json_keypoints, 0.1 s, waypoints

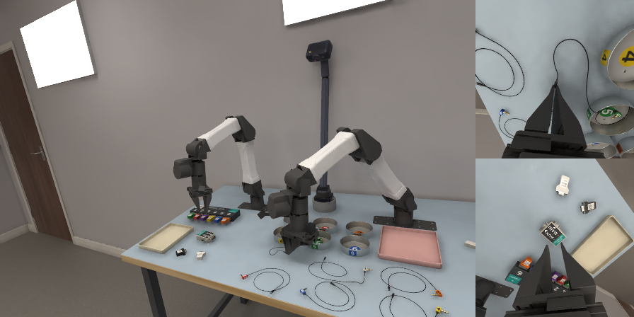R 385 -362 918, 13 -3 -99, 77 -63 12, 22. L 398 -22 829, 8 -3 -100, -98 19 -9, 4. Camera 1146 305 1361, -82 -52 -24, -50 86 -14
{"right": {"points": [369.8, -357.7, 1037.0, 368.7, -348.2, 915.5, 401.0, -374.9, 920.5]}, "left": {"points": [387.6, -18.0, 948.6, 386.0, -19.3, 828.0, 409.3, -24.0, 830.1]}}

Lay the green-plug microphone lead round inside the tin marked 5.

{"right": {"points": [369.9, -357.7, 1036.9, 368.3, -348.3, 915.4, 401.0, -374.6, 920.3]}, "left": {"points": [385.9, -15.7, 938.5, 386.2, -17.9, 818.0, 407.1, -22.1, 820.1]}}
